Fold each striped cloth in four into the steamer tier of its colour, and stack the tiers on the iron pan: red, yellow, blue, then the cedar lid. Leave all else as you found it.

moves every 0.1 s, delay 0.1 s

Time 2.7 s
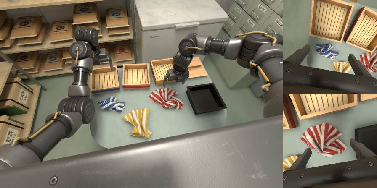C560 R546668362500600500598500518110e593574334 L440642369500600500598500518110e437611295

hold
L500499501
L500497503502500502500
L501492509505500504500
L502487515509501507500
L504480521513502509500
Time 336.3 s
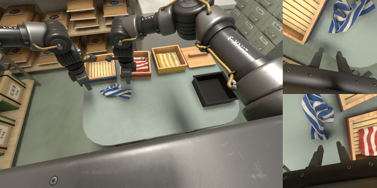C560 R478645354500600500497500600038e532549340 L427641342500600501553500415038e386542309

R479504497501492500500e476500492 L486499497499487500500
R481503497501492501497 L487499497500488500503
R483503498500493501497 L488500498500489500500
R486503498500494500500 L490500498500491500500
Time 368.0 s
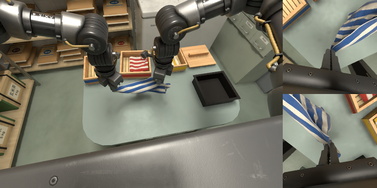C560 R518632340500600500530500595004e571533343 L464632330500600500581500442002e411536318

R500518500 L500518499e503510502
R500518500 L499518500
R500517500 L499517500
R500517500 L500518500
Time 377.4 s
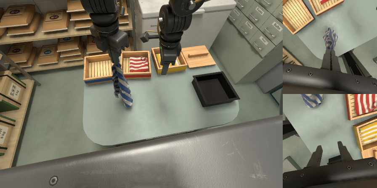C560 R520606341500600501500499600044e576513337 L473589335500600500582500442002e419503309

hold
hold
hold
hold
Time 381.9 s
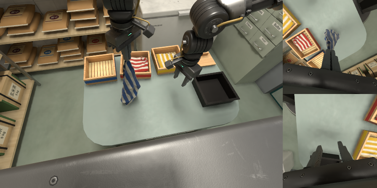C560 R541624337500600499444500583044e594525336 L484590340500600500432500427002e435496306

R500505499500495500500 L504501502500521500500
R500504499500495500500 L505500502500521500500
R500504498500495500500 L505500502500521500500e510495496
R500504499500495500500 L504500502500520500500
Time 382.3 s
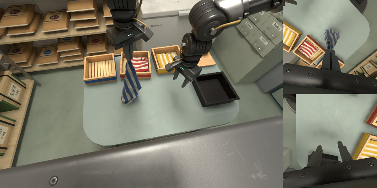C560 R541625337500600499438501579044e594526336 L485590341500600500414500448002e438495305

R500505498500495500500 L504500502500520500500
R500504499500495500500 L505500502500520500500
R500504499500496500500 L504500502500519500500
R500504499500496500500 L504500502500518500500
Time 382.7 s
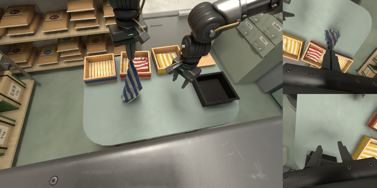C560 R541627336500600499434501575044e594527336 L487590342500600500405500469002e440494305

R500504499500496500500 L504500501500518500500
R500504499500496500500 L504500501500518500500
R500504499500496500500 L504500502500517500500
R500504499500496500500 L503500502500517500500
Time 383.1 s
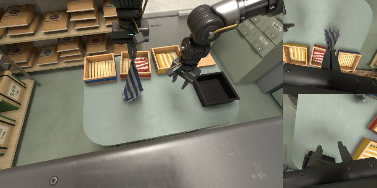C560 R541629336500600499430501571044e593529337 L488590342500600500400500496002e443493304

R500503499500496500500 L503500502500516500500e502503502
R500503499500496500500 L503500501500515500500
R500503499500497500500 L503500501500514500500
R500504499500497500500 L503500501500514500500
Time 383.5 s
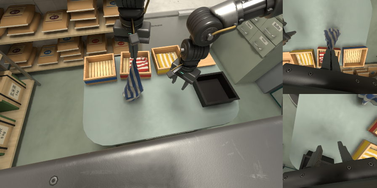C560 R541630336500600499426501568044e593529337 L490590343500600500401500514002e444494304

R501503499500497500500 L503500501500513500500
R501503499500497500500 L503500501500512500500e501502501
R500502499 L502500501500511500500
R499502499500498500500 L502500501500510500500e499505503
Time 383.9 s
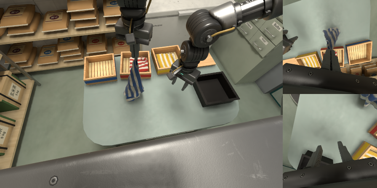C560 R541631335500600499423501564044e593531337 L491591344500600500406500533002e446494304

L501500501500506500500
hold
hold
hold
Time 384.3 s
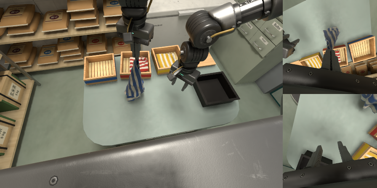C560 R541632335500600499423501563044e593531337 L491590344500600500408500539002e446495305

hold
hold
hold
hold
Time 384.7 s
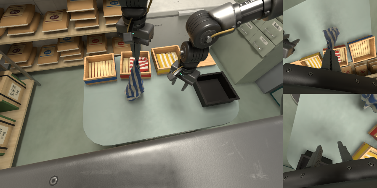C560 R541632335500600499423501563044e593531337 L491590344500600500408500539002e446495305

hold
hold
hold
R498501500 L498506499
R496501499500501500500 L497512498
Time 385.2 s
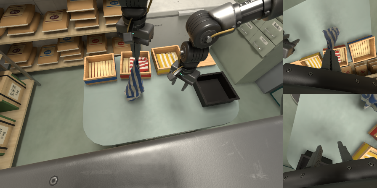C560 R541632335500600499423501563044e593531337 L491591344500600500408500539002e446495305

R494502499 L496518497500501499500
R494502499501502500500 L496520497
R493503500 L495521496
R492503499500502500500 L495522494
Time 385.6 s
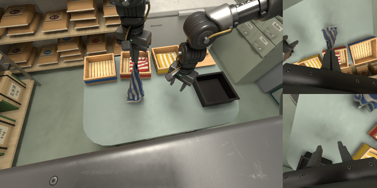C560 R539633335500600500424500565044e591531338 L490598343500600500408500540002e444499307

R492503499500502500500 L494522493
R492502499500502500500 L492522492e488517510
R492502500500502500500 L488523489
R491503500500502500500 L485524487
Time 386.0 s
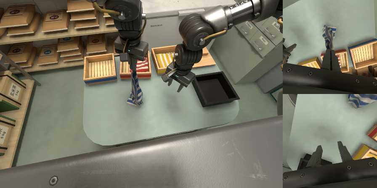C560 R536633335500600500426500567044e587532339 L487607340500600500408500540002e439505311

R490503500500502500500 L483524485
R490503499500503500500 L482524483
R491503499 L482524482
R491504499500502500500 L481525482
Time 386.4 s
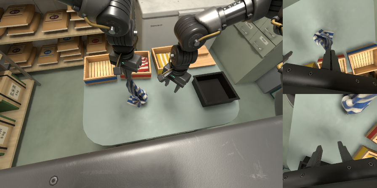C560 R532635335500600500428501569044e584534341 L480616334500600500408500540002e433509313

R491504499501502500500e489500503 L481524482
R491503499501503500500 L481523483
R491503499 L483521483
R491503499500502500500 L484521483
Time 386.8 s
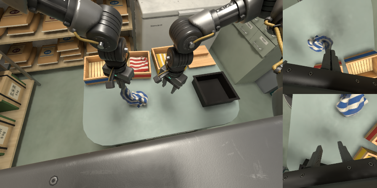C560 R529636334500600500430500571044e581534341 L474624328500600500408500540002e429513315

R491503499500502500500 L484521483
R492503500500503500500 L483522483
R492503499 L482521483
R492503499500502500500 L482521482
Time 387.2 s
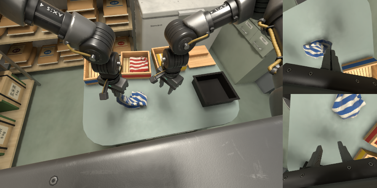C560 R526637334500600500432500573044e576535342 L467633321501600500408500540002e423520316

R492502499 L483520483e480525504
R493502500500502500500 L484520484e478530503
R493502500 L485518485e477531502
R494503499500502500500 L485517486e483523501
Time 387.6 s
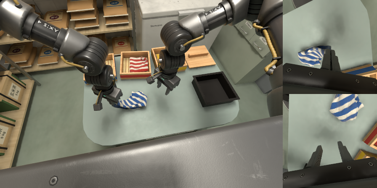C560 R523638334501600500434500575044e573536343 L461640315501600500408501540002e415530318

R495502499 L488514487e487520500
R496502499 L490513489e488518500
L494508493e490515499
Le495506499
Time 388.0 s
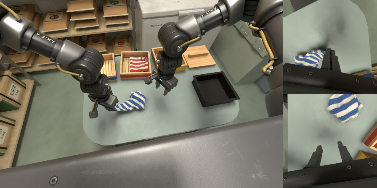C560 R521639334500600500435500576044e571537343 L457646310500600500408500540002e410537318

hold
R500499500
hold
hold
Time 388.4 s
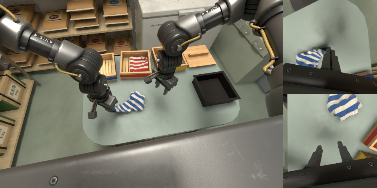C560 R521638334500600500435500576044e571536343 L457644310500600500408500540002e409536317

hold
R493503502500503500500
R486505504500506500500
R480507506500508500500
R477508508500509500500
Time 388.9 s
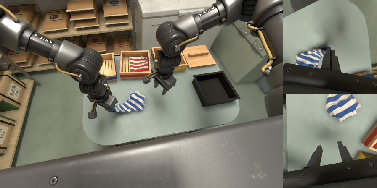C560 R518639335500600500438500579044e567538344 L457644310500600500408500540002e409536317

R475509508500509501500
R474510509500510501500
R473510509500510501500e473508500
R473510509500511500500
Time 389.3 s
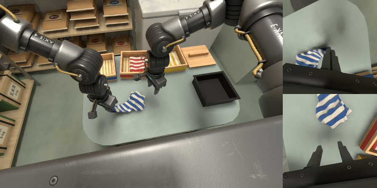C560 R509643338500600500448500586044e559542344 L457645310500600500408500540002e410536317

R473509509501511500500
R474509508501510500500
R475509508500509500500
R477508508500509500500
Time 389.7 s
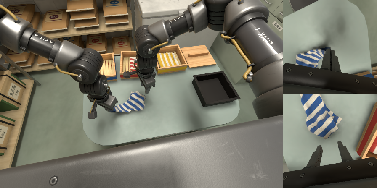C560 R499647341500600500460500592044e549545344 L457645310500600500408500540002e410536317

R480507507500508500500
R483506505500506501500
R490504503500504501500
hold
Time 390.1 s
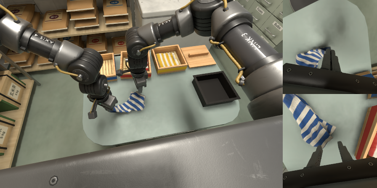C560 R491649344500600500469500595044e544549343 L457645310500600500408500540002e410536317

hold
hold
R500502501497501499500
R499503501494502498500
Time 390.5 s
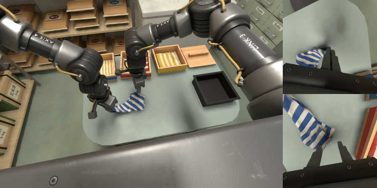C560 R491649344499600500470500596044e543549343 L457645310500600500408500540002e409536317

R498505502490503498500
R499505502488504498500
R499506503487505497500
R499506503486505497500
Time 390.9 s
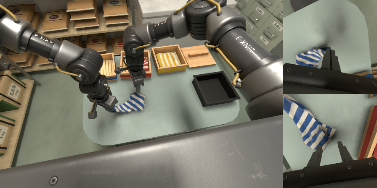C560 R491651345502599487475514596044e540552342 L457645310500600500408500540002e410536317

R499507502487505497500
R499507502487504497500
R499507501489504497500
R499508500491503498500
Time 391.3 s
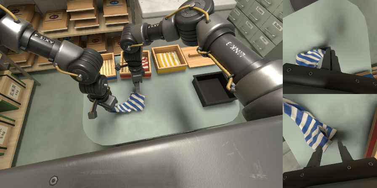C560 R490654346505595469481531593044e532557340 L457645310500600500408500540002e410536317

R500508499494503498500
R501509499495502499500
R500510498496502499500
R501510498496501499500
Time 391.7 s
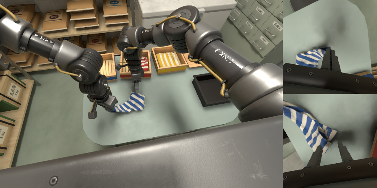C560 R490657345505592461485540591044e527561337 L457645310500600500408500540002e410536317

R500510497497501498500
R501510497497501499500
R500508498498501499500
R500506499498501500500
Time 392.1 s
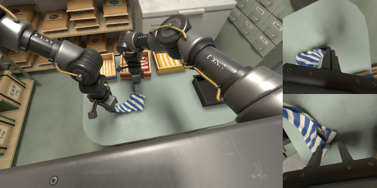C560 R490660344506590457487543589044e523564335 L457645310500600500408500540002e410536317

R500503499
hold
hold
hold
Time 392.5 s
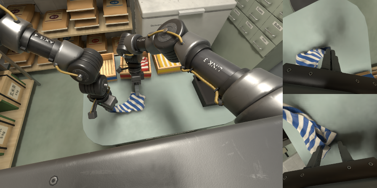C560 R490662344506589455488545589044e522566334 L457645310500600500408500540002e409536317

R500500498500500500491
R500500496500500500482
R501499494
R501499494500500500487
R501498495
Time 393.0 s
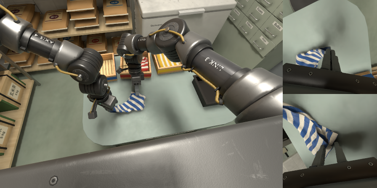C560 R490662342506589456488545589020e524566335 L457645310501600500408500540002e410536317

R501498495500500500491
R501497496500500500491
R500497496500500500497
R501497498
